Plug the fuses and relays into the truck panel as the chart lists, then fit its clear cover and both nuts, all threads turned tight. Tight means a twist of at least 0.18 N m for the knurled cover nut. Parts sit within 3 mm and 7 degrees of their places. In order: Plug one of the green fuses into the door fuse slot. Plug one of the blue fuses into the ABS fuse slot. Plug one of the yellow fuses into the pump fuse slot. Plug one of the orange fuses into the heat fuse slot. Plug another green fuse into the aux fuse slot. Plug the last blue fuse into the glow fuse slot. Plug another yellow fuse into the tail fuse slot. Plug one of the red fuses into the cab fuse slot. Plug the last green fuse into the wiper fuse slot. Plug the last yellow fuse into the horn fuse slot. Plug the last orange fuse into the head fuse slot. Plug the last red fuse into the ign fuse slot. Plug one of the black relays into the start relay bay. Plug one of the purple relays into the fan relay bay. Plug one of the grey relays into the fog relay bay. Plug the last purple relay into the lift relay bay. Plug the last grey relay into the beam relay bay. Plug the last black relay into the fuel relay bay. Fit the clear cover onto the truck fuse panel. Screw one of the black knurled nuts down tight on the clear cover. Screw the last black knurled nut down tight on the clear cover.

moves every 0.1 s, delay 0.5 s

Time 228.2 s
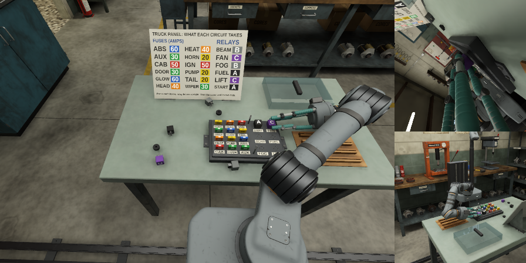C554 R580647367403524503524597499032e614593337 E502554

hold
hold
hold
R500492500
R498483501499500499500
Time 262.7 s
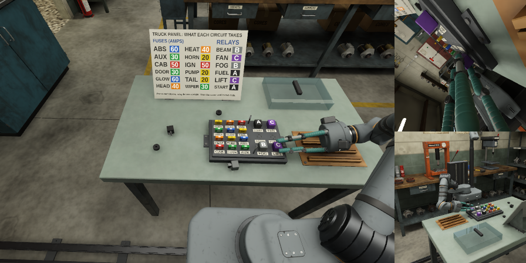C554 R580646340405531504531595500033e625579309 E502554

R500499500500500500506
hold
hold
R500500500
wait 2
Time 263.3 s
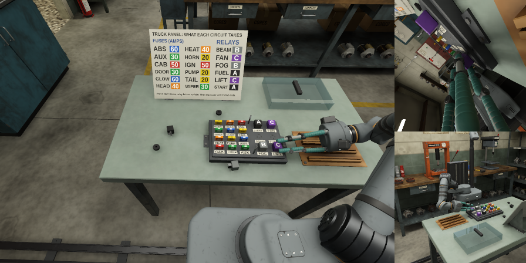C554 R580646340405532503532595500033e625578309 E502554

R500492500
R498483499500500498500
R490480496501499491500
R480481493501499484507
R473484491501499478500
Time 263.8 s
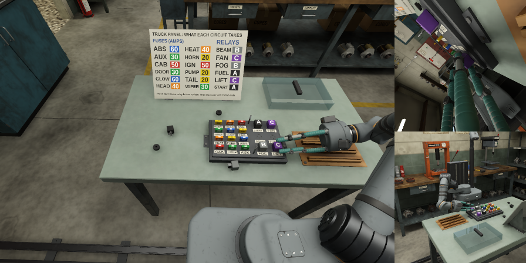C554 R580646340405532503532595500039e625578309 E502554

R471487490501498476500
R470490489501497475500
R469492490501497475500
R468494490501498475500
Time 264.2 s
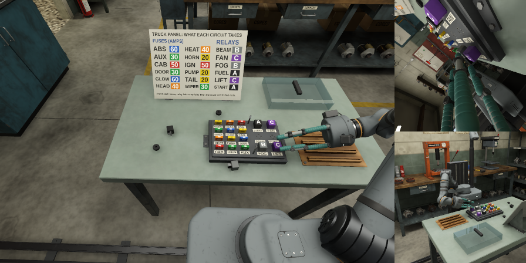C554 R576639339408540503540592501039e620571306 E502554

R469497489501498474500
R469500489500497475500
R469502490500497475500
R469506490500498475500
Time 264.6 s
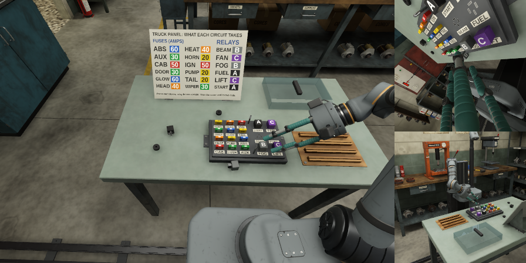C554 R564634335429570502570571503046e599550292 E502554

R469510490500498476500
R473516492500498480500
R478522494500499484500
R487522495499500490500
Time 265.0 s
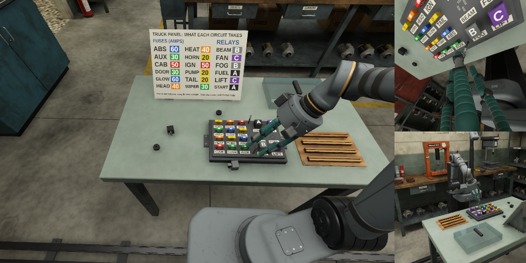C554 R550634330460592501592539507046e583542278 E502554

R494518497499500496500
R499509498
R501503499
R500500500
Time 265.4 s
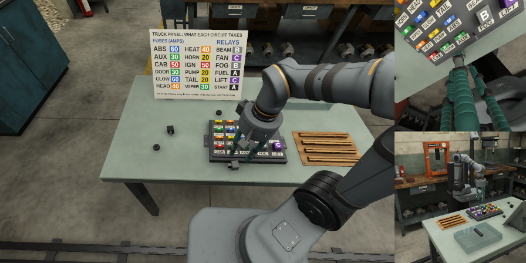C554 R538639327493600501599507511046e576541282 E502554

R500500500500500500500
hold
R500500500500500500467
hold
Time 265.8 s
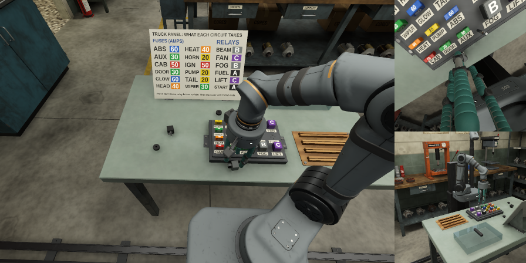C554 R535645326500600500599500511046e569541289 E502554

hold
hold
hold
hold
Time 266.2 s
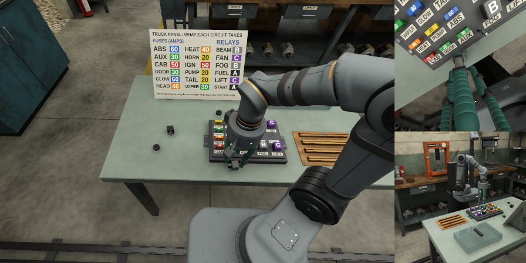C554 R535645326500600500599500511046e570541289 E502554

hold
R500505499500501500500
R500510498
R500515498
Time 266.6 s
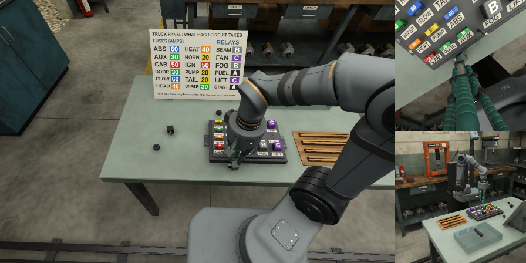C554 R535645326500600500599500511017e570541289 E502554

R500517499
R500514500
R500509500501500500500
R502504498501501500500
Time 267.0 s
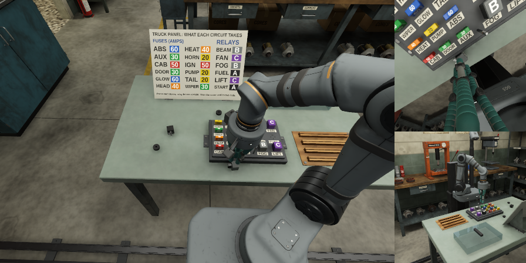C554 R535647325500600500599500510013e569541289 E502554

R505502496
R509502493500504500500
R512502490500508500500
R514502488499512500500
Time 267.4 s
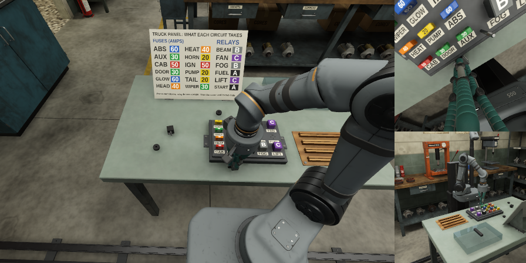C554 R535653325500600500599500510013e567542292 E502554

R514502489499515500500
R511502492500513500500e506502489
R507502494500510500500e503502491
hold
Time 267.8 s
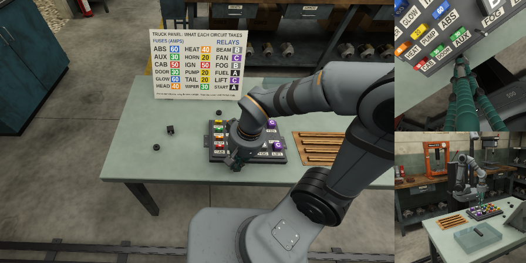C554 R538653323500600501600500506013e568542291 E502554

R501502499499502500500
hold
hold
R500502500
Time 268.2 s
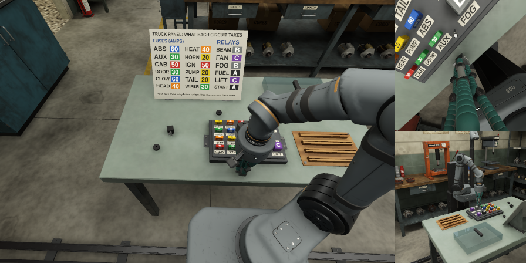C554 R542653319500600501599500487013e572542286 E502554

R498502501 B500498500
R495502501 B500495500
R492502501 B500493500
R490502500 B500491500
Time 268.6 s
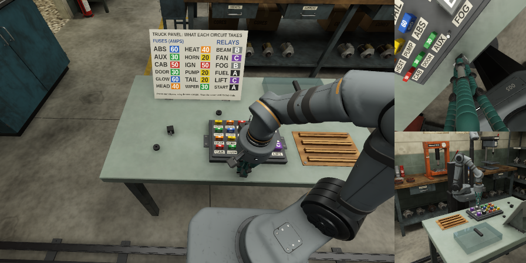C554 R543653319500600500599500484013e572542285 E502554

R488502500 B500488500
R487502500 B500486500
R486502500 B500486500
R485502500 B500485500
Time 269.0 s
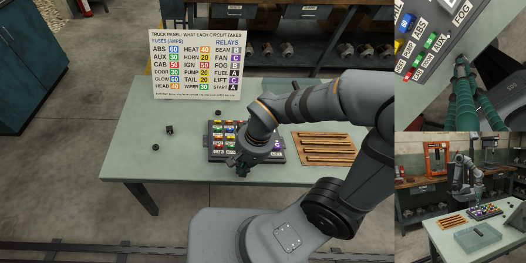C554 R542653319500600500599500484013e571542286 E502554

R484502500 B500485500
R484502500 B500485500
R485502500 B500485500
R486502500 B500486500
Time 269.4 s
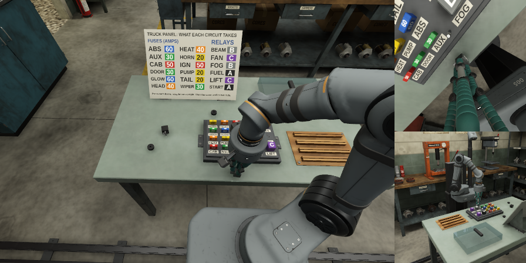C554 R536653319500600500599500484013e568542287 E502554

R487502500 B500488500
R489502500 B500489500
R491502500 B500491500
R494502500 B500493500
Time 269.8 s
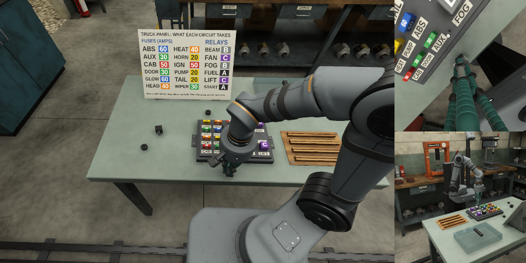C554 R530653319500600500599500484013e564543290 E502554

R496502500 B500496500
hold
hold
hold
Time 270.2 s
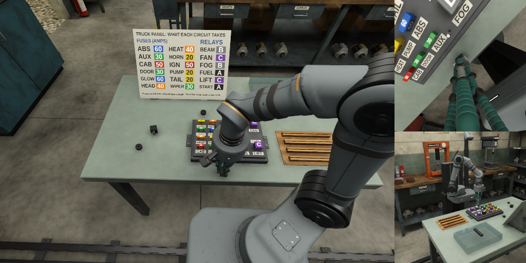C554 R524653319500600500599500484013e561543292 E502554

R500495500
R500489500
R500487500
R499490500
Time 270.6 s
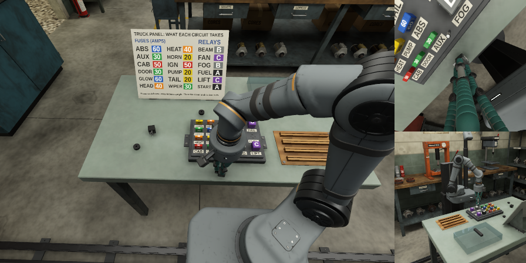C554 R523653319500600500599500484013e560543293 E502554

R499495500
hold
hold
hold
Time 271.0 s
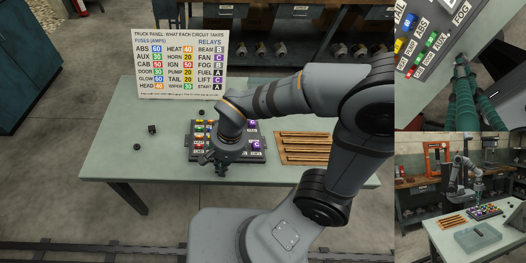C554 R523650319500600500599500484013e562543292 E502554

hold
B500504500
B500517500
B500532500
R497500500 B500542500
B500543500
B500534500
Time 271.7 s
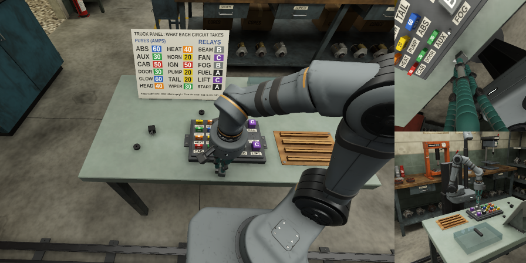C554 R523648319500600500599500484013e563543291 E502554

B500517500
hold
hold
hold
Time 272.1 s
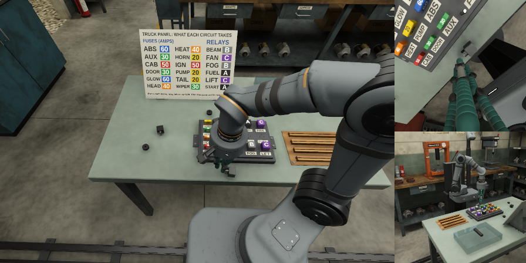C554 R523648319500600500599500484013e563542291 E502554

hold
hold
hold
hold
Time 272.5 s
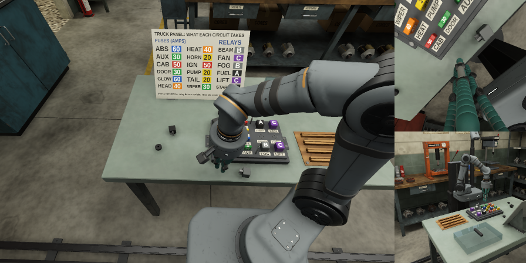C554 R523648319501600500599499484013e563542291 E502554

hold
R502497500500505500533
R504495500500511501500
R508494499500522503500
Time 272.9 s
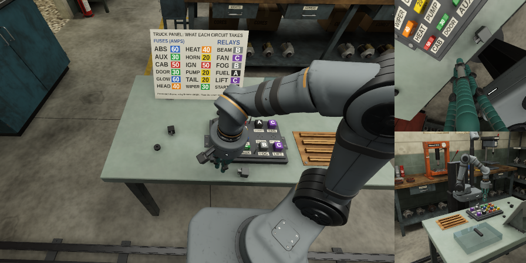C554 R523648319500600500599500484013e563543291 E502554

R511495499500533504500
R514496499499541504500
R515497499498544504500
R516498499498546505500
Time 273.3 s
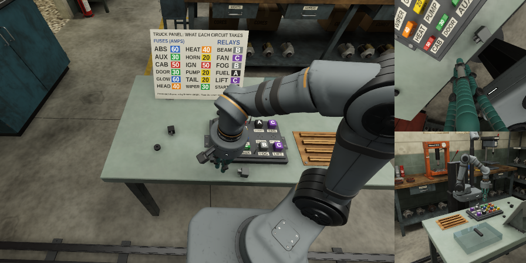C554 R523648319500600500598500481013e564542291 E502554

R516499499497546505500
R516499498496546505500
R516500499495546505500
R516500499494546505500
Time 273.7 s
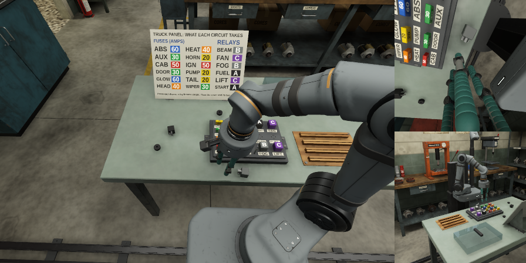C554 R528646319495600500580504440042e570542286 E502554

R516500499494545505500
R515501499493545505500
R515502499492545505500
R516502499491545506500
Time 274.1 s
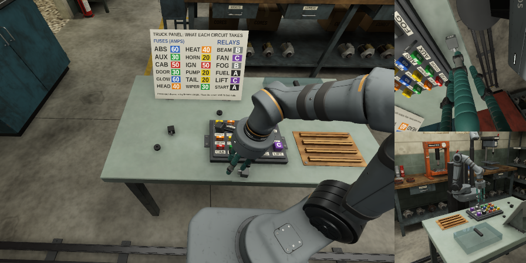C554 R534645318488599502523504403046e576541279 E502554

R516502499491545506500
R515503499490545506500
R514504499489543506500
R512505500489539505500
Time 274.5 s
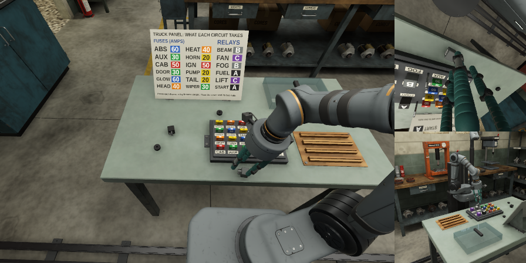C554 R541645318481598503456494411046e580541273 E502554

R510506500491532504500
R507506500494522503500
R504506500496513501500
R501504500498506500500
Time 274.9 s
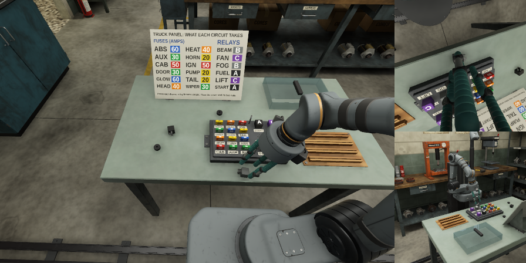C554 R548646317474597504411478460046e582541269 E502554

hold
hold
hold
R498504500
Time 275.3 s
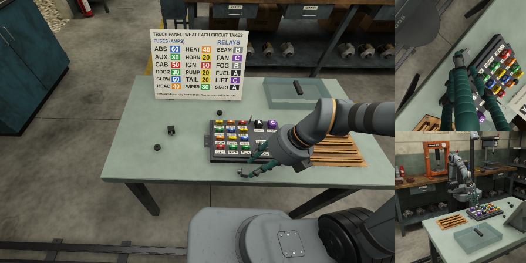C554 R552649317469595505405469510046e582541269 E502554

R496509500
R495514500
R495516501501500500500e495505510
R496513501
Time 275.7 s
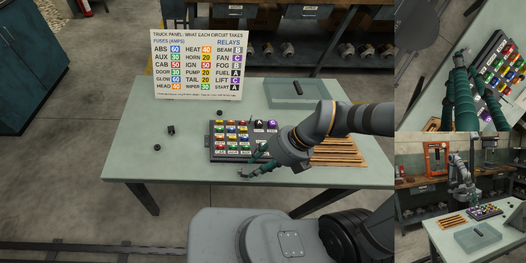C554 R553650317470595505406469516046e582542269 E502554

R497508500
hold
hold
R500501500
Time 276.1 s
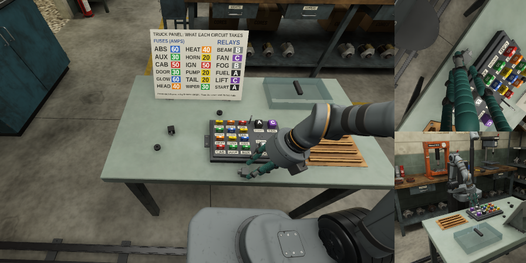C554 R551653317470595505406469515046e581542273 E502554

hold
hold
R500501500500500500484
hold
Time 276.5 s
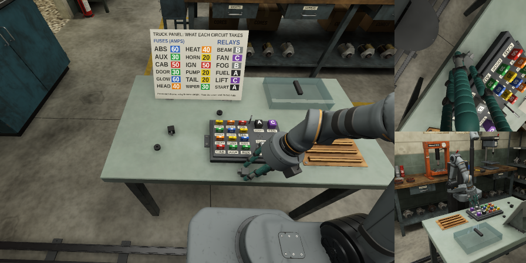C554 R550657317470595505406470515046e580543275 E502554

hold
hold
hold
hold
